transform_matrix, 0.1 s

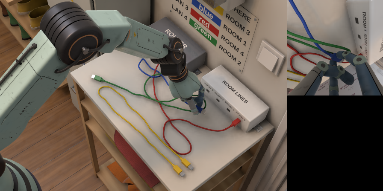R 606 36 61, 32 -28 -91, 63 -65 42, 22, tips 0 28 102, 11 6 147, -15 3 148. Base. Camera 156 -559 1149, 24 53 -82, 91 -42 0
matrix: 0.704 0.635 0.317 0.606 0.709 -0.649 -0.276 0.036 0.031 0.420 -0.907 0.061; gripper: 0.022; thumb: 0.000 0.028 0.102; index: 0.011 0.006 0.147; middle: -0.015 0.003 0.148
base: 0.000 0.000 0.000

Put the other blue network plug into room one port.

matrix: 0.556 0.748 0.361 0.600 0.830 -0.516 -0.210 0.043 0.029 0.417 -0.908 0.061; gripper: 0.006; index: 0.002 0.004 0.143; middle: -0.004 0.001 0.144
